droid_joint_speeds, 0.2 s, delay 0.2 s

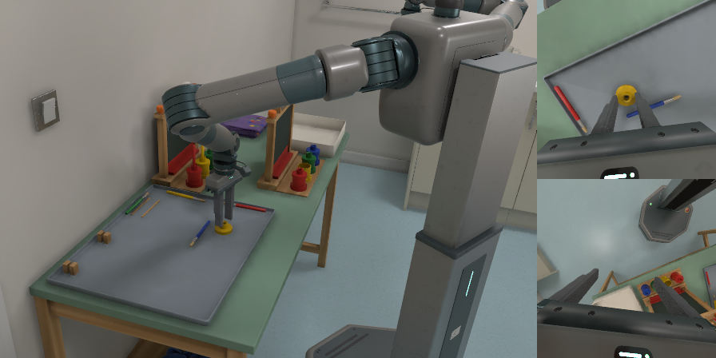R joints 105 75 -92 131 -79 97 -123, 423 -384 1190, 1 0 -100, 0 100 0, 128. L joints 66 60 -109 109 62 -58 78, 453 366 807, 0 -1 -100, -31 95 0, 39. Torso joints 851. Base. Camera -676 1199 1671, 66 -59 -46, -64 -76 6

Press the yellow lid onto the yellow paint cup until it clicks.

[0.00, 0.00, 0.00, 0.00, 0.00, 0.00, 0.00, 0.00, -0.01, 0.00, 0.00, 0.00, 0.00, 0.00, 0.00, 0.69, 0.000, 0.000, 0.000, 0.00]
